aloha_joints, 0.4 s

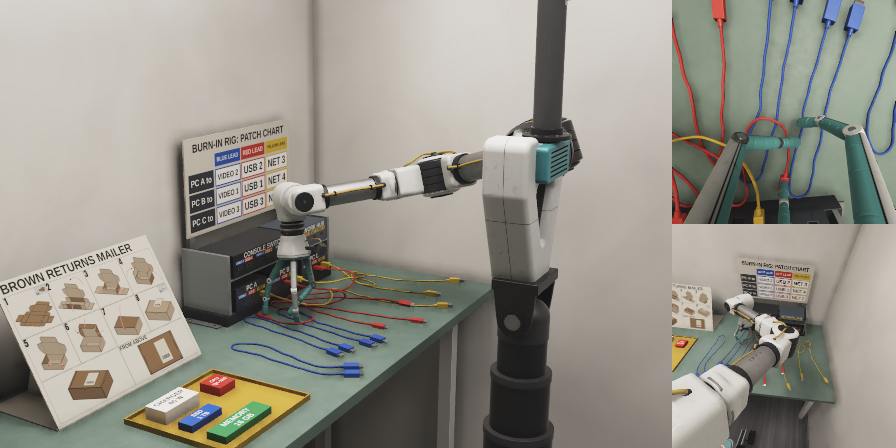R joints 70 29 -82 83 79 -86 -7, 616 -121 28, -10 7 -99, 51 86 1, 87, tips 0 21 186, 25 14 199, -86 50 199. Torso joints 416. Base. Camera -510 1583 781, 50 -83 -25, -86 -51 0
[1.218, 0.514, -1.431, 1.454, 1.381, -1.496, -0.117, 0.50, 0.000, 0.021, 0.186, 0.025, 0.014, 0.199, -0.086, 0.050, 0.199, 0.416, 0.000, 0.000, 0.000]

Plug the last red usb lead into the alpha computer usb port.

[1.197, 0.571, -1.428, 1.576, 1.372, -1.503, -0.054, 0.46, 0.000, 0.022, 0.186, 0.025, 0.014, 0.199, -0.077, 0.044, 0.201, 0.416, 0.000, 0.000, 0.000]
